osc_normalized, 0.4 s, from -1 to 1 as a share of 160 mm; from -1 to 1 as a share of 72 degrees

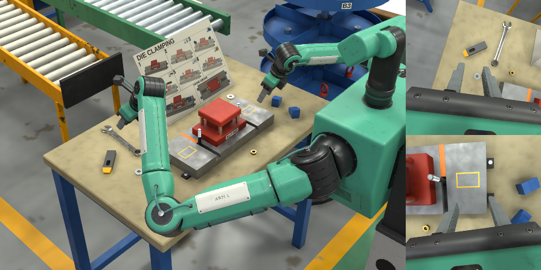R 558 -199 130, 37 6 -93, 14 -99 -1, 54. L 694 359 245, 57 6 -82, 10 -99 0, 32. Base. Camera -400 1186 1245, 53 -58 -62, -74 -67 -1

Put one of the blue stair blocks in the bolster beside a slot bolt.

[-0.240, -0.352, -0.128, -0.018, -0.016, -0.331, 0.01, 0.000, 0.000, 0.000, 0.000, 0.000, 0.000, 0.41, 0.000, 0.000, 0.000]
